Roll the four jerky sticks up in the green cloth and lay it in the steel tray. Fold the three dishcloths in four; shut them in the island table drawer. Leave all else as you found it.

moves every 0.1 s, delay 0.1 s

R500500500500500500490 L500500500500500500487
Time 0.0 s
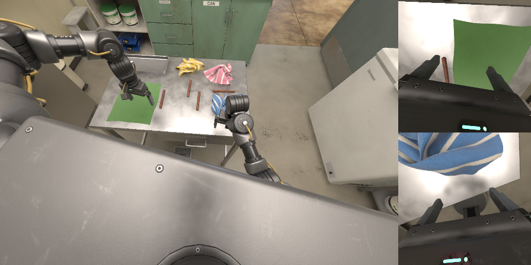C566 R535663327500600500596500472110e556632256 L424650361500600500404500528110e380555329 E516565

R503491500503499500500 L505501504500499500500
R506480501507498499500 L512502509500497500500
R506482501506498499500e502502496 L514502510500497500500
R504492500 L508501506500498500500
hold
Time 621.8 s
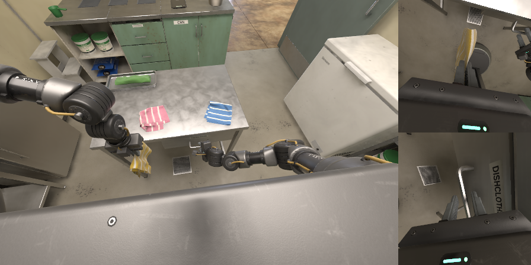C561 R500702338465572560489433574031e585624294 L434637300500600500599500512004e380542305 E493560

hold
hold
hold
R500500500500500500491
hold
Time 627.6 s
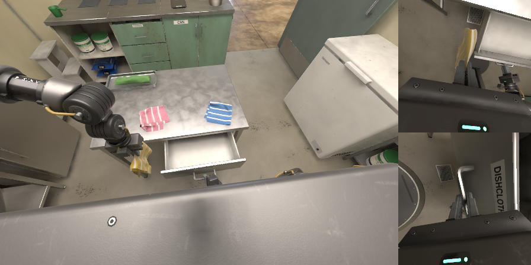C561 R507703289465571561489433573012e588635267 L434637300500600500599500512004e380542305 E493560

R501500487
R501500487
R501500488
R501500488
R501500489
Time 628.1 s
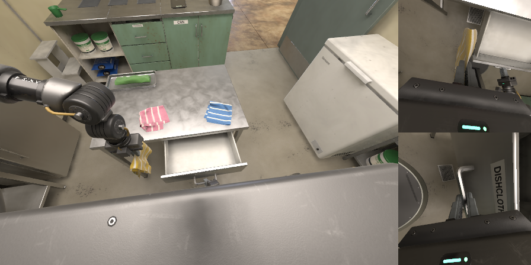C561 R508703284465572561489433573012e588636263 L434637300500600500599500512004e379542305 E493560

R501500489
R501500490
R501500491
hold
hold
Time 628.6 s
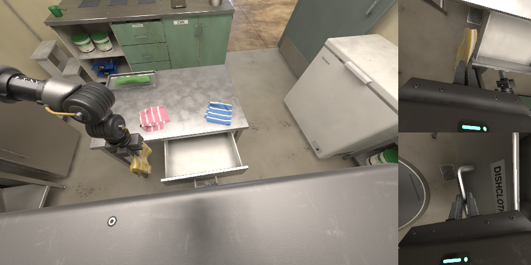C561 R508703280465572560489433573012e588637260 L434637300500600500599500512004e380542305 E493560

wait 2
R500500496500500500500
R500500493
R501500492
R501500492
R501500492
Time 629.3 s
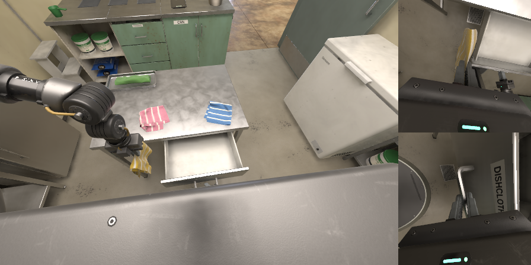C561 R509703278465571561489433573012e588637258 L434637300500600500599500512004e379542305 E493560

R501500492
R501500492
R501500492
R501500491
R501500492
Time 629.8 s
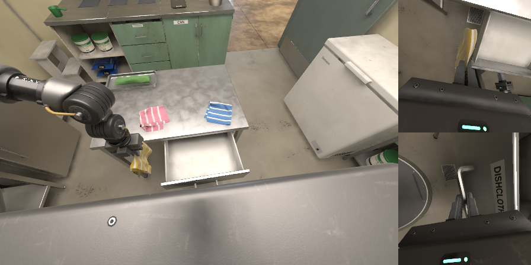C561 R509703275465571561489433573012e588638255 L434637300500600500599500512004e380542305 E493560

R501500492
R501500492
R501500492
R501500492
R501500492
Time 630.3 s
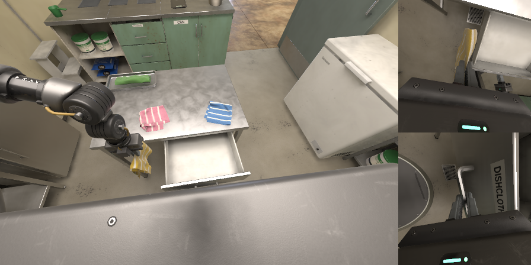C561 R510703272465571561489433573012e588638253 L434637300500600500599500512004e380542305 E493560

R501500492
R501500492
R501500492
R501500492
R501500492
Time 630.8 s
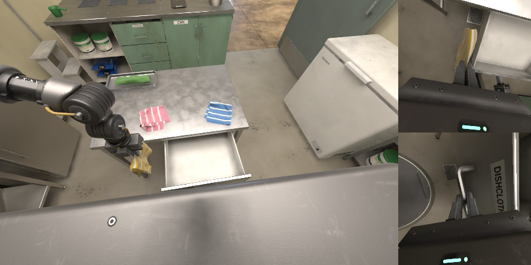C561 R510703269465571561489432573012e588638250 L434637300500600500599500512004e380542305 E493560

R501500492
R501500492
R501500492
R501500492
R501500492
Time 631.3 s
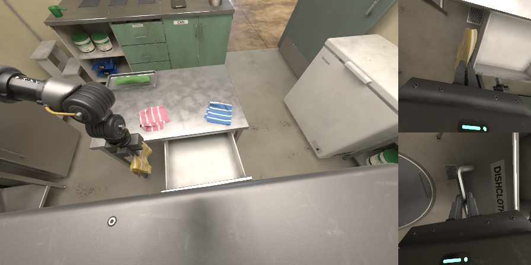C561 R510703266465571561489432573012e588639248 L434637300500600500599500512004e380542305 E493560

R501500492
R501500492
R501500492
R501500492
R501500492
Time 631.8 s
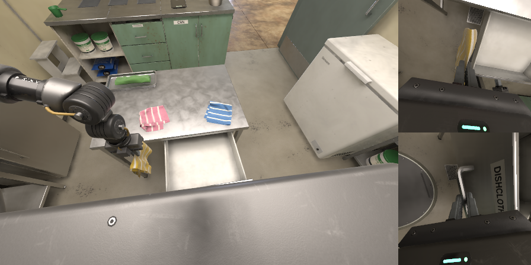C561 R511703263465571561489432573012e588639245 L434637300500600500599500512004e380542305 E493560

R501500492
R501500492
R501500492
R501500492
R501500492
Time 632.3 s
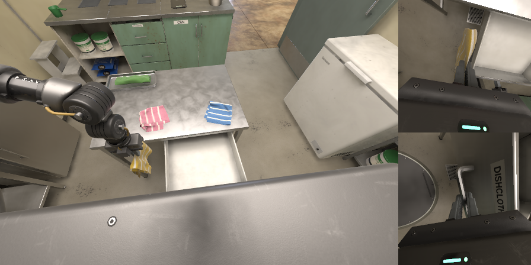C561 R511703260465571561489432573012e588639243 L434637300500600500599500512004e380542305 E493560

R501500492
R501500492
R501500492
R501500492
R501500492
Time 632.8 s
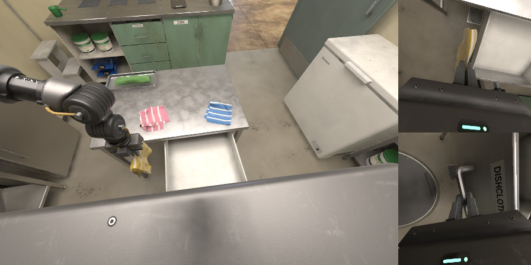C561 R512703257465571561489432573012e587639240 L434637300500600500599500512004e380542305 E493560

R501500492
R500500494
R500500496
hold
hold
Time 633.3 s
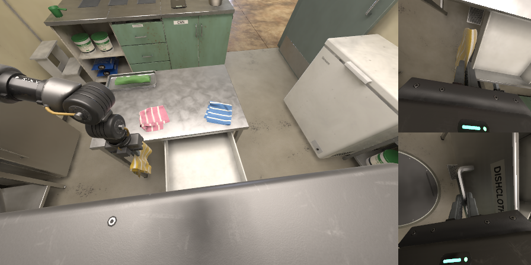C561 R512703255465571561489432573012e587639239 L434637300500600500599500512004e380542305 E493560

R500500500500500500500
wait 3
R500500499500500500510
hold
R500499498499500500511e503499493
Re505498491
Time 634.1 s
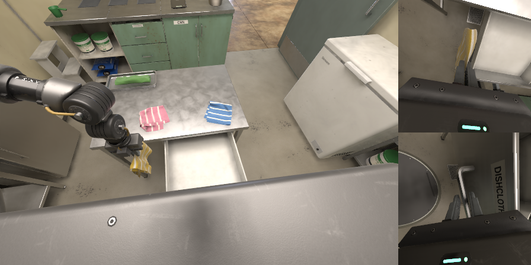C561 R512703254465572560489433573028e588639238 L434637300500600500599500512004e380542305 E493560

R501499498500500500514
R501498499e504498492
R501495497e506497489
R502489494e509496484
R504482492e512494479
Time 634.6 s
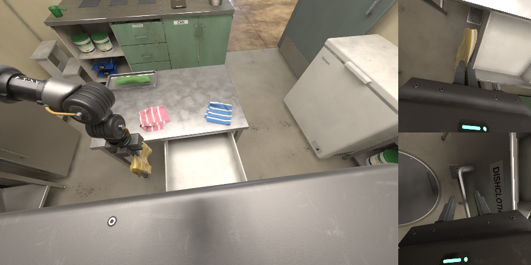C561 R512700253465572560489433573042e591637233 L434637300500600500599500512004e380543305 E493560

R506474492e515491473
R508469494500500500503e517488470
R509465500e519486471
R511462507e520485472
R513459514e520483471
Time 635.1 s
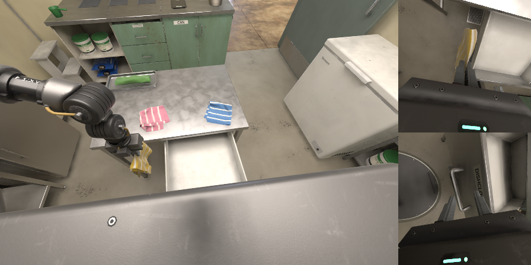C561 R516685252465572560489434574045e600631219 L434637300500600500599500512004e380543306 E493560

R515461518e519482471
R515467520e516482475
R514476521e512485482
R512485523501501500500e508492493
R511493526500502499500
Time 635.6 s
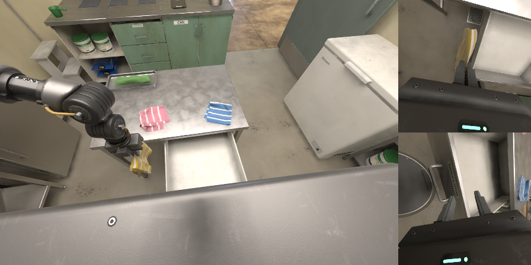C561 R524670262465572560489434574045e607624209 L434637300500600500599500512004e379542306 E493560

R510496531
R510497534499501499500
R509498536499501499500
R509498538499502499500
R508499540
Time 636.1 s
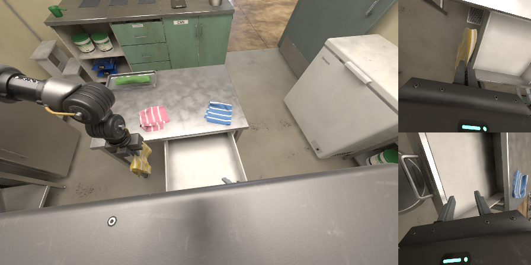C561 R529668279468574560489435575045e609627220 L434637300500600500599500512004e379542305 E493560

R507498541499501499500
R507498542499501499500e507503543
R507498541499501499500e509500546
R507498541499502499500e511496546
R506496538499500498500e513491548 L501500500
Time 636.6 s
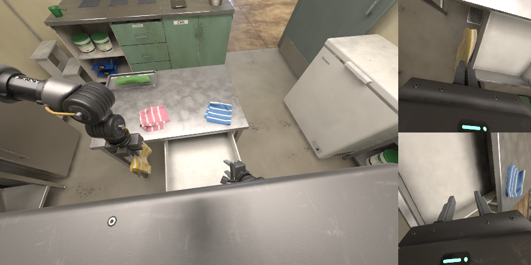C561 R532668300471575559490436576045e613628241 L434637300500600500599500512004e380542305 E493560

R504494537497495495500e520482560 L504501498500500499500
R503493533496492492503e528470572 L507501497
R504494524496493493500e526463569 L508501498500500499500
R501495516498494495500e520459565 L508501499500500499500
R501496510498495496500e513454566 L507501497
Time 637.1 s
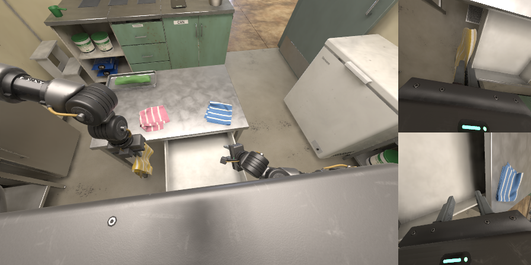C561 R534665315474580554477441577048e623614272 L437638299502600500599499512004e381543307 E493560

R500496507497495497500e504452569 L507501496
R504497508497496496500e493453568 L507501497500500499500
R506498513496495495500e480454569 L510502497
R508496519496494493500e473456562 L515502495500500499500
R509495522495494492503e474463548 L517504494500500499500
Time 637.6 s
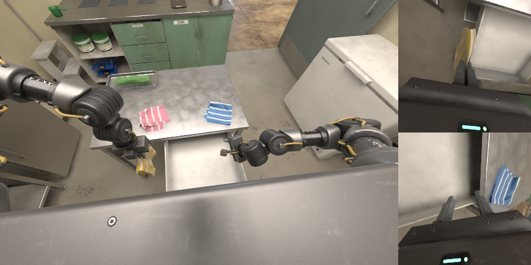C561 R536662323476584549466445577048e619592305 L442639297503600500599497512004e387545310 E493560

R508493525495492491500e477466537 L522504493501500499500
R506490529494491489504e479469534 L529505491501500498500
R505488531494490488500e480470529 L534506491
R504488531494490488500e481473524 L535507492500499498500
R502490530494489489500e482474520 L535507493
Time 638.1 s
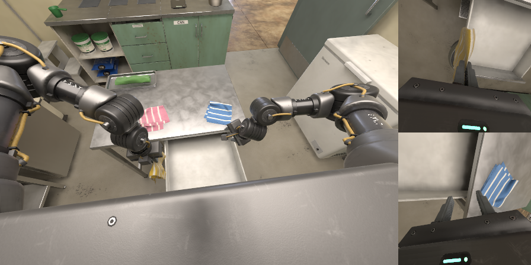C561 R539656338485591539446459574053e609576320 L456642293505600501599495513004e403549317 E493560

R501491528495489489503e481479517 L534507493500500498500
R499492526495489491500 L534507494500500498500
R498494523496489494500 L533507496
R496495523496489495500 L535508497500500498500
R497496522496489496500 L536509498501500498500
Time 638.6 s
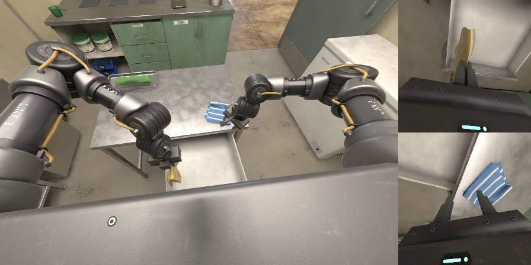C561 R538653351491595529428474564056e603569326 L474646291508600501599492513004e422555321 E493560

R496495522496488496500 L537510498501500498500
R497495521496488496503 L538511498
R497495521497489496500 L540512499500500498500
R497496519497489496500 L541512499
R497497518496489496500 L542513500501499498500e536511496
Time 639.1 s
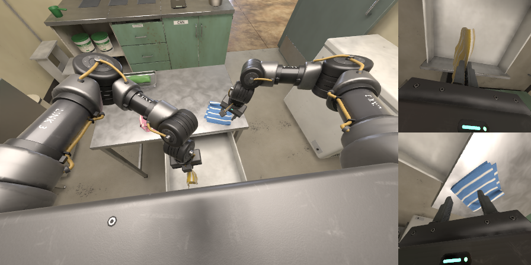C561 R537651362493598521415483550059e596564330 L494652290510599501599490514004e439562321 E493560

R497497518496488496500 L544514500
R497498517496489496500 L545514501501500498500
R497498515496489496500 L546514501500500498500
R496498514496489496500 L547515502500500498500
R497499512497489496500 L547515502500500498500
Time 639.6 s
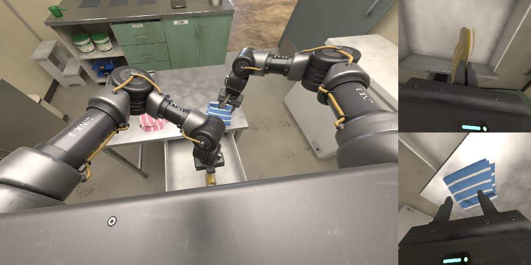C561 R535650371497599512406493532059e586561333 L517659291512599501598487514004e459568317 E493560

R498499508498492497500 L534511502
R499499504499496498500 L516505501501500499500
hold
hold
hold
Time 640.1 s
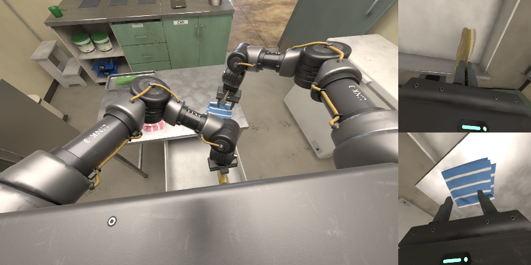C561 R535649373499600510403497525059e582560335 L526662291514599502598486514004e465571314 E493560

hold
hold
hold
hold
hold
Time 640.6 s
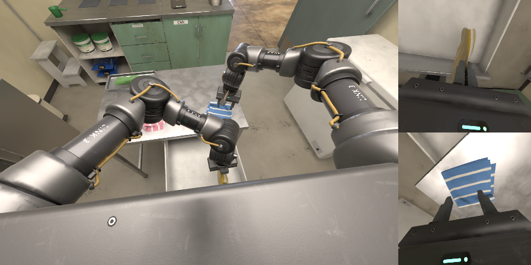C561 R535649373499600510403497525059e582560335 L526662291514599502598486514004e465571314 E493560

hold
hold
hold
hold
hold
